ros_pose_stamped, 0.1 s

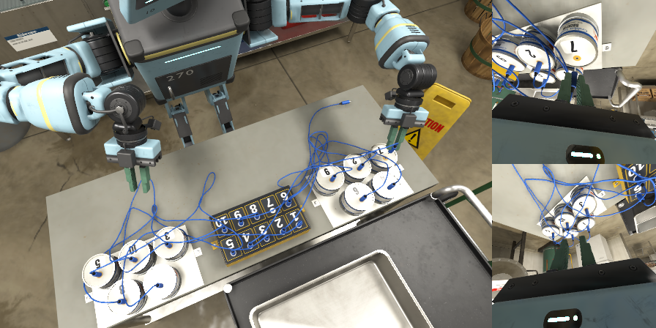R 491 -248 242, 51 -27 -82, 48 88 1, 22. L 593 482 122, 50 -26 -83, 47 88 0, 12. Base. Camera 825 -92 876, -41 15 -90, 37 93 -1
right_pose: {position: {x: 0.4906, y: -0.2478, z: 0.2420}, orientation: {x: 0.237, y: 0.924, z: -0.071, w: 0.293}}
right_gripper: {position: 0.0216}
left_pose: {position: {x: 0.5927, y: 0.4822, z: 0.1219}, orientation: {x: 0.232, y: 0.927, z: -0.069, w: 0.286}}
left_gripper: {position: 0.0116}
base: {forward: 0.0000, left: 0.0000, turn_left: 0.000}

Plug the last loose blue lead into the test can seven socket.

right_pose: {position: {x: 0.4907, y: -0.2476, z: 0.2418}, orientation: {x: 0.237, y: 0.924, z: -0.071, w: 0.293}}
left_pose: {position: {x: 0.5947, y: 0.4811, z: 0.1150}, orientation: {x: 0.232, y: 0.927, z: -0.070, w: 0.286}}
left_gripper: {position: 0.0004}
base: {forward: 0.0000, left: -0.0002, turn_left: 0.000}
